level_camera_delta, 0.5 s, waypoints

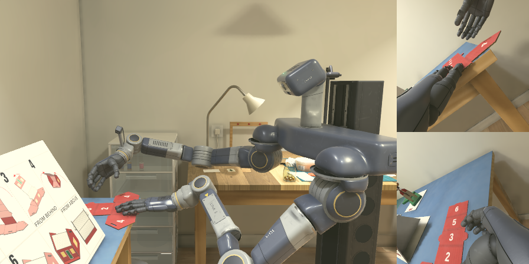R -334 339 1079, 22 34 -92, -95 29 -12, 75, tips 15 1 125, 21 91 126, 4 91 126, -12 90 122, -28 91 109. L -174 467 982, -45 89 1, 89 45 -2, 30, tips 56 -104 74, 27 -145 95, 4 -154 100, -18 -146 96, -40 -123 85. Base. Camera 1231, 0 15 99, 100 0 0

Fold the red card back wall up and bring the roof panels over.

R501506498501500501486t500506500i500492500m500491500r500492500l500494500 L522505495500511497497t500501500i500503504m500503505r500503504l499499498 B500500500
